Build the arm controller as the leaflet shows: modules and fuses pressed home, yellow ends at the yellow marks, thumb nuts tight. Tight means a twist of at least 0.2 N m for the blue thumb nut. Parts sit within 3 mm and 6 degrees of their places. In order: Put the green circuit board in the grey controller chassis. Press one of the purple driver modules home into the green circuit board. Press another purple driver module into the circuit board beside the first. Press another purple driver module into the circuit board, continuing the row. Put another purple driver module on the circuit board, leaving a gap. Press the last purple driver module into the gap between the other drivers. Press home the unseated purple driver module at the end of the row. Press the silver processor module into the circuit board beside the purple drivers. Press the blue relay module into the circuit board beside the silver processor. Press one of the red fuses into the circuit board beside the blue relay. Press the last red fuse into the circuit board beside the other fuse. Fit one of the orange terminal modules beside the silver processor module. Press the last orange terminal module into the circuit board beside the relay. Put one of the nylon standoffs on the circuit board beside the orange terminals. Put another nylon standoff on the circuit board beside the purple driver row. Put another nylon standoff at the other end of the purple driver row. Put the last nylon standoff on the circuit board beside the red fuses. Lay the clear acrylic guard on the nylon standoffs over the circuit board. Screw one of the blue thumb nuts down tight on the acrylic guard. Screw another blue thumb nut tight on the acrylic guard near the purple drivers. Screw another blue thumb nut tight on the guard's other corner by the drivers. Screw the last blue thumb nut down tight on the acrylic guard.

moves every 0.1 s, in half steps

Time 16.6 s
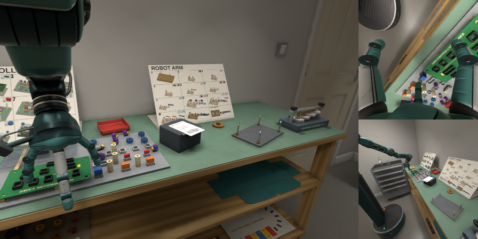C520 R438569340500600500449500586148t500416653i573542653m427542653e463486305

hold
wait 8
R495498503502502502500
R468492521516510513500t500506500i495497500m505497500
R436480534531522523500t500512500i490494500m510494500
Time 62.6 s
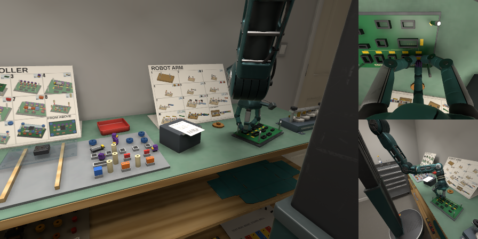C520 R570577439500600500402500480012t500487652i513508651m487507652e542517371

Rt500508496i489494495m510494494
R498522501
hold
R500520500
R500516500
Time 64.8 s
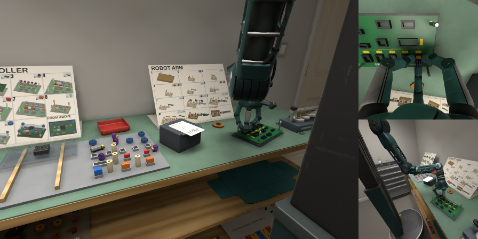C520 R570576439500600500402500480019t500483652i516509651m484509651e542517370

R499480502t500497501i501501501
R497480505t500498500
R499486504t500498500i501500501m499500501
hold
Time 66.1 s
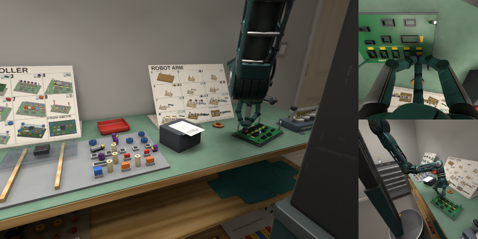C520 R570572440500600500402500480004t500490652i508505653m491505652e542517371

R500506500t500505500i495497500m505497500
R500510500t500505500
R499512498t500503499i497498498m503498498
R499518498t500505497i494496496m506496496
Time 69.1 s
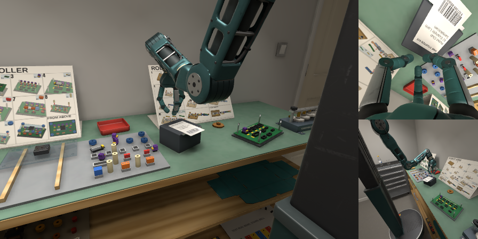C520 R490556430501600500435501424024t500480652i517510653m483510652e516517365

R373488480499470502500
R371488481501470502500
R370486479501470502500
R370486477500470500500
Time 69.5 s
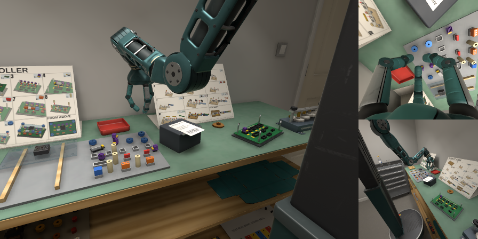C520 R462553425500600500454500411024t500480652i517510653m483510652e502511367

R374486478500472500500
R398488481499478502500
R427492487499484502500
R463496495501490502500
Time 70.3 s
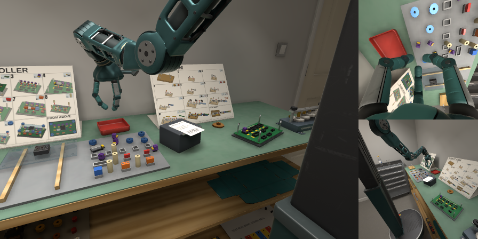C520 R438551421500600500472500404024t500480652i517510653m483510652e488502368

hold
R500504500
R500518500e500518500
R502534499e500536500
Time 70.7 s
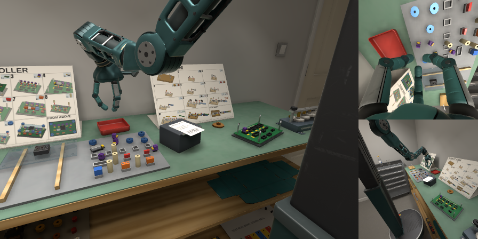C520 R438552421500600500472500404024t500480652i517510653m483510652e488503368

R502546499e502544499
R500548500e502542499
R500546500e500542500
R500534500e498540501
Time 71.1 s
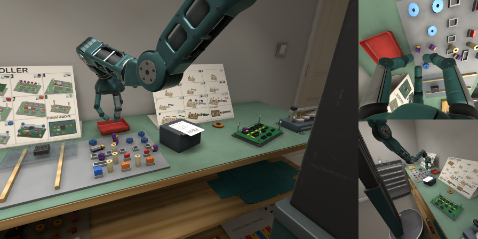C520 R438563421500600500472500404024t500480652i517510653m483510652e489512368

R500516500e498526501
hold
hold
hold
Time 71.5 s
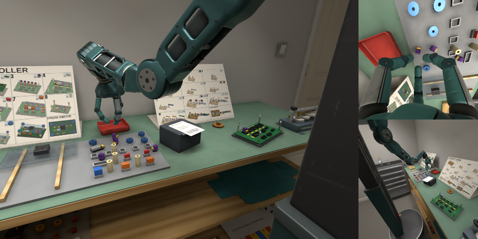C520 R438565421500600500472500404024t500480652i517510653m483510652e488516368

hold
R500524500
R500548500
R500556500
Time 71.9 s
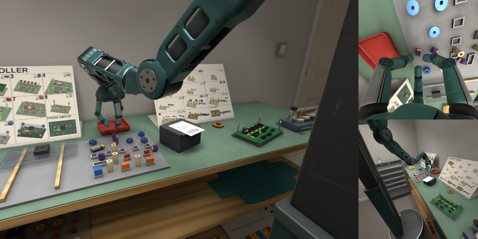C520 R438570421500600500472500404024t500480652i517510653m483510652e489516368

R500552500
R500540500
R502526499
R500512500
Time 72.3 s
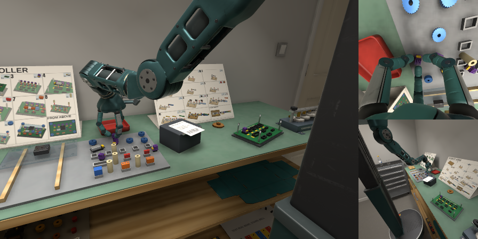C520 R438578421500600500472500404024t500480652i517510653m483510652e489516368

hold
R500500500
hold
Rt500502500i497498500m502499500
Rt500505500i495497500m504498500
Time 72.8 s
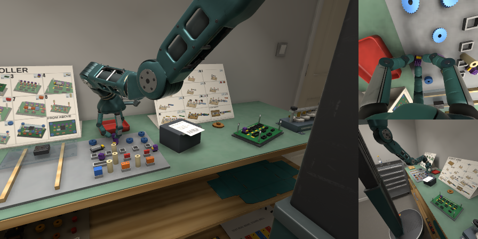C520 R438579421500600500472500404022t500481652i516509653m483510652e489516368

hold
Rt500505500i495497500m504497500
Rt500505500i495497499m504497500
Rt500502499i496498498m503498498
Rt500504497i492496495m507496496
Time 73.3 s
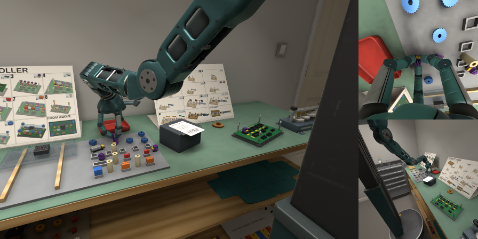C520 R438579421500600500472500404014t500485653i513507654m486508653e489516368

Rt500507496i488493493m511494494
Rt500508496i488493493m511494494
hold
hold
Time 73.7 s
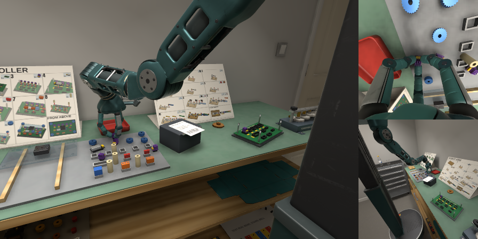C520 R438579421500600500472500404013t500486652i513507653m487507652e489516368

hold
R500498500
R500492500
R500486500
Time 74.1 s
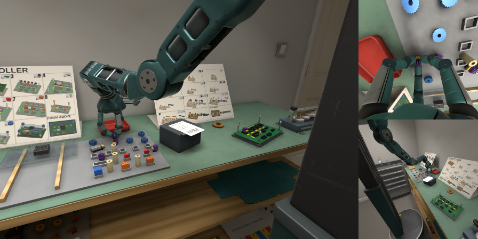C520 R438578421500600500472500404013t500486652i513507653m487507652e489516368

R500474500
R504458501500502500500
R529438506500506500500
R560424513500510500500
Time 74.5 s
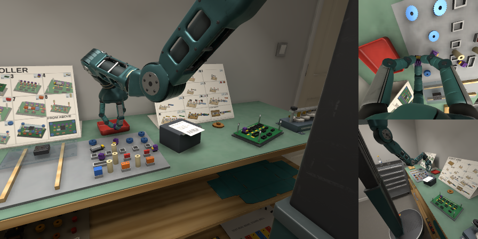C520 R443567422500600500469500405013t500486652i513507653m487507652e490517368

R594422521500516500500
R620432524498522501500
R629458525498524499500
R631484525499524498500
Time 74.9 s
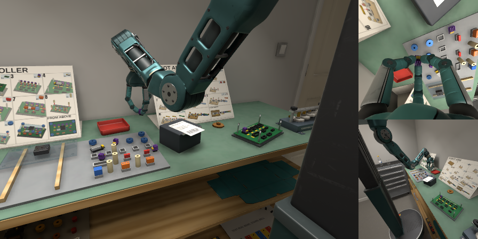C520 R468555427499600500454500411013t500486652i513507653m487507652e502524369

R629498525499524498500
R627500524499524498500
R628500524499524498500
R630500523499526498500
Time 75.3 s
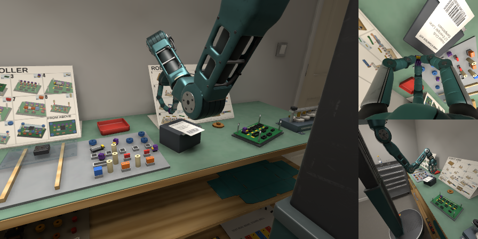C520 R496555432499600500439499421013t500486652i513507653m487507652e515529369

R626500522499524498500
R626500522499524498500i488492493m510495495
R626500522499524498500
R623500521501524498500
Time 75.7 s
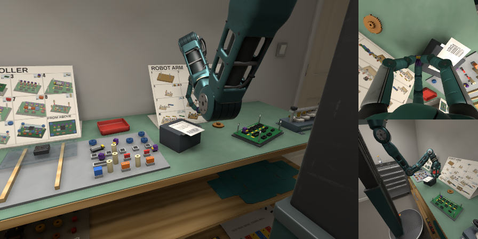C520 R523555436499600500425499433013t500486652i513507653m487507652e526530370

R623500519501524498500
R625500520499524498500
R623500521499524498500
R621500520501524498500
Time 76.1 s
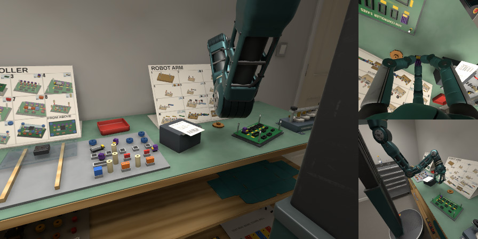C520 R550555441499600500415499448013t500486652i513507653m487507652e535530374

R621500520501524498500
R617500519499522498500
R595498515500518500500
R568498511502514499500
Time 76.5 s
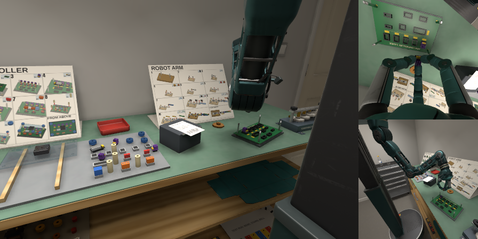C520 R573555444499600499408499462013t500486652i513507653m487507652e545526379

R535500504501508498500i488492492m510496495
hold
hold
hold
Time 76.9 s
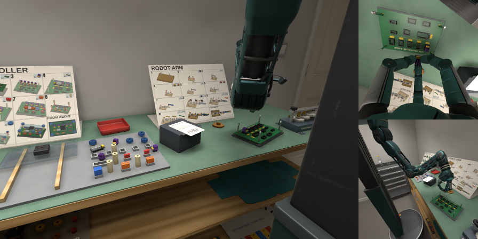C520 R576555444500600500407500464012t500485652i512507652m487507652e546526380

hold
hold
R500516500
R499538498500502500500
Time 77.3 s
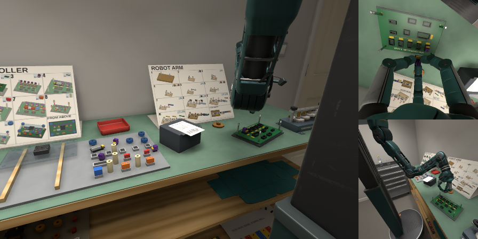C520 R576558444500600500407500464012t500485652i512507652m487507652e546526380

R499564498
R499580498500502500500i489492494m510496495
R499568498
R500540500502502499500
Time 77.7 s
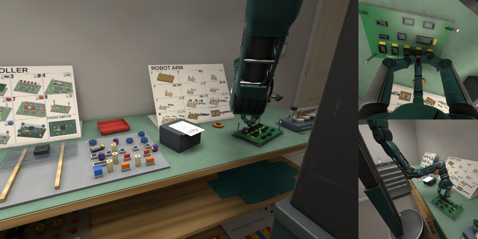C520 R576571444500600499406500465012t500486652i512507652m487507652e545528376

R500518500
hold
hold
hold
R500502500
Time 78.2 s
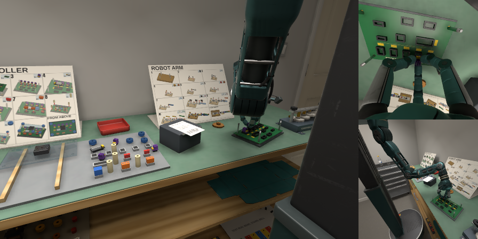C520 R576573444500600500406500466012t500485652i512507652m487507652e545529375

R500504500
R499508498
R500508500
R501510502
